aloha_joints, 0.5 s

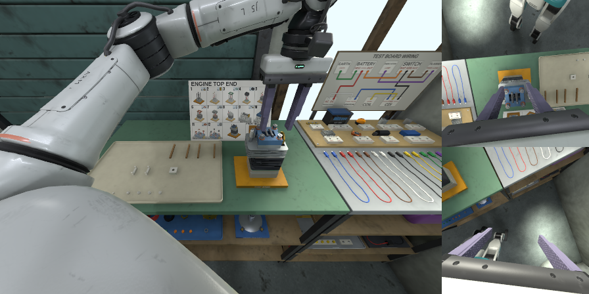R joints -28 129 46 102 -54 93 -142, 405 -302 298, 0 0 -100, 0 -100 0, 128. L joints 111 22 -89 75 -73 104 -88, 508 112 280, 0 0 -100, -61 79 0, 61. Torso joints 390. Base. Head 34 42. Camera 140 47 506, 62 42 -67, 56 -83 0
[1.942, 0.384, -1.551, 1.306, -1.277, 1.807, -1.529, 0.47, -0.487, 2.251, 0.808, 1.787, -0.948, 1.621, -2.481, 1.00, 0.390, 0.000, 0.000, 0.000, 0.593, 0.732]

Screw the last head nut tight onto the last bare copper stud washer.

[2.065, 0.555, -1.576, 1.630, -1.125, 1.793, -1.365, 0.47, -0.487, 2.252, 0.808, 1.787, -0.949, 1.620, -2.481, 1.00, 0.390, 0.000, 0.000, 0.000, 0.593, 0.731]
